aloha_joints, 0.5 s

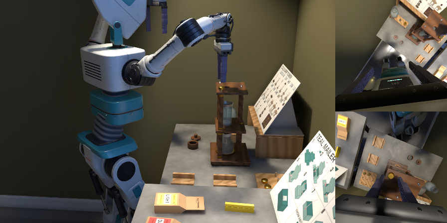R joints -12 128 25 101 128 -91 56, 390 -373 1156, 0 0 -100, 53 85 0, 50. L joints 156 5 -104 67 -26 110 -115, 303 3 1351, 0 0 -100, 0 -100 0, 128. Torso joints 381. Base. Camera -721 -1444 1555, 56 75 -34, 79 -61 -3
[2.725, 0.092, -1.808, 1.164, -0.457, 1.925, -1.999, 1.00, -0.214, 2.235, 0.440, 1.758, 2.237, -1.594, 0.975, 0.39, 0.381, 0.000, 0.000, 0.000]

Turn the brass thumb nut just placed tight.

[2.725, 0.091, -1.808, 1.163, -0.457, 1.925, -1.999, 1.00, -0.228, 2.210, 0.418, 1.804, 2.205, -1.546, 0.992, 0.39, 0.381, 0.000, 0.000, 0.000]
